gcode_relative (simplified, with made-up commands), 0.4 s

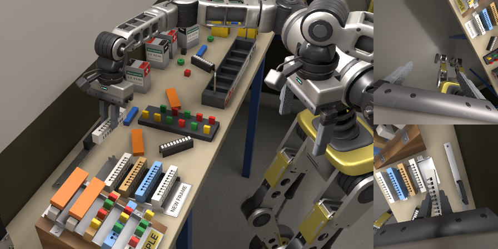R 598 -127 1004, 16 13 -98, 69 -72 2, 19. L 298 272 1221, 0 0 -100, 0 -100 0, 110. Base. Camera 688 782 1735, -24 -73 -64, -95 32 0

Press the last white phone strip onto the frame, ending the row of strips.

T1 G91 G1 X33.7 Y45.7 Z-56.9 A0.8 B0.8 C5.7 S0.3
